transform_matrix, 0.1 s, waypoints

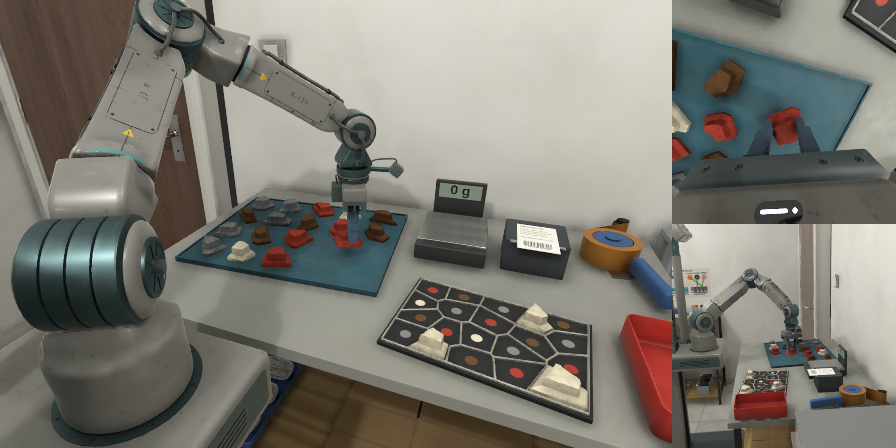R 554 -114 66, 0 1 -100, -93 -38 0, 33. Base. Camera -179 -363 455, 84 33 -43, 36 -93 -1
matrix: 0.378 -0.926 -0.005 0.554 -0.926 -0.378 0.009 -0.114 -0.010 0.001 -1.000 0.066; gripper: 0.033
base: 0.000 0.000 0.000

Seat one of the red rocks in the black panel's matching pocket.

matrix: 0.117 -0.993 -0.006 0.529 -0.993 -0.117 0.008 -0.181 -0.009 0.005 -1.000 0.078; gripper: 0.023
